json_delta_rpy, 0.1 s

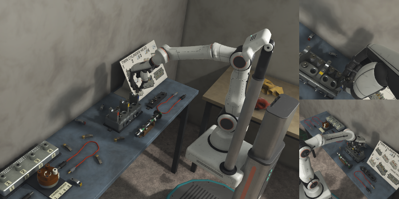R 600 129 1050, 0 -1 -100, 98 17 0, 12, tips 21 50 176, 33 82 178, 9 83 177, -15 61 79, -32 60 72. Base. Camera -415 1390 2146, 48 -65 -59, -76 -64 9

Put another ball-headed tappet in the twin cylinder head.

{"arm": {"position": {"x": -0.5, "y": 21.8, "z": -1.6}, "rotation": {"roll": -0.2, "pitch": 0.2, "yaw": 0.2}, "grip": 0.00}}
